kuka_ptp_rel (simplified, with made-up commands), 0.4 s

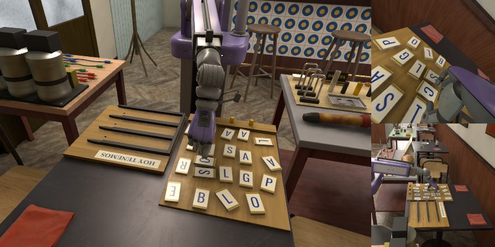R joints -17 77 36 -7 -52 16, 605 166 48, -18 -1 -98, 98 7 -18, 21, tips 16 20 106, 17 76 105, 6 36 87, -9 31 78, -19 32 70. Torso joints 619. Base. Camera 1177 249 545, -80 -21 -57, -28 96 3

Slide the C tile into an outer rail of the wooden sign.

PTP_REL {A1 -0.11, A2 -1.53, A3 2.6, A4 -0.43, A5 1.60, A6 0.33}
GRIP(21.2)
SET_thumb({thumb_x -0.3, thumb_y -5.4, thumb_z 1.2})
SET_index({index_x -0.8, index_y 4.8, index_z 2.1})
SET_middle({middle_x 0.5, middle_y 0.8, middle_z 1.7})
SET_ring({ring_x 0.1, ring_y 1.0, ring_z 2.5})
SET_little({little_x 0.2, little_y 0.4, little_z 1.5})
